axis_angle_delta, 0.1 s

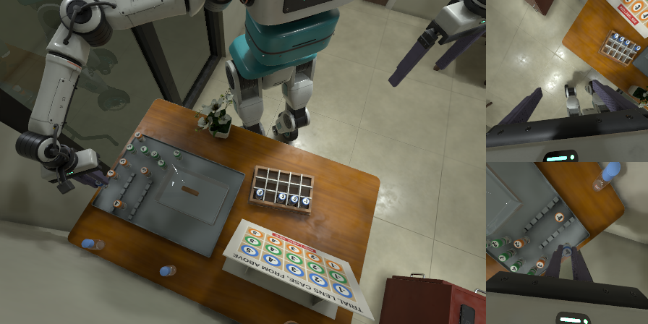R 265 -747 85, 1 0 -100, -6 -100 0, 22. L 420 133 379, 0 0 -100, 0 -100 0, 128. Base. Camera 652 -419 852, -34 15 -93, 38 93 1

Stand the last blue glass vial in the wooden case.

right position: 0.4 0.9 3.7; rotation: 0.60 0.37 0.71 0.7; gripper: 1.0
left position: 0.0 0.0 0.0
base: 0.0 0.0 0.0
